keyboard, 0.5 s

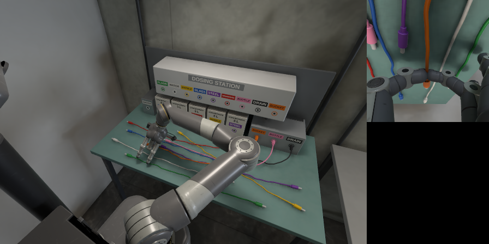R -194 784 722, -37 93 9, -34 -5 -94, 0, tips 0 -13 158, 30 98 175, 0 7 161, -30 96 175. Base. Camera 1648, -1 65 76, 100 2 0

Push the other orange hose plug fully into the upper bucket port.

> d6 r18 s1 e1 j1 index 0 -2 1 ring 0 -2 1
